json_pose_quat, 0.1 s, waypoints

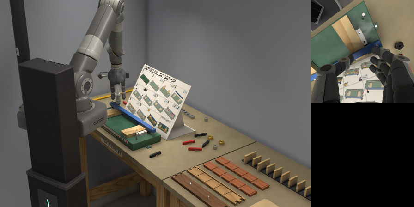R 563 159 120, 1 -1 -100, 81 58 0, 48, tips 0 -37 176, 30 35 178, 0 34 178, -30 34 178. Base. Camera -1190 -1150 1053, 78 48 -40, 52 -85 0
{"arm": {"position": [0.563, 0.159, 0.120], "rotation": [0.009, 0.459, 0.889, -0.003], "gripper": 0.048, "thumb": [0.000, -0.037, 0.176], "index": [0.030, 0.035, 0.178], "middle": [0.000, 0.034, 0.178], "ring": [-0.030, 0.034, 0.178]}, "base": [0.000, 0.000, 0.000]}

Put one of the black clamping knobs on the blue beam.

{"arm": {"position": [0.607, 0.212, 0.113], "rotation": [0.006, 0.209, 0.978, -0.002], "gripper": 0.047, "thumb": [0.000, -0.036, 0.175], "middle": [0.000, 0.034, 0.177], "ring": [-0.030, 0.035, 0.178]}}
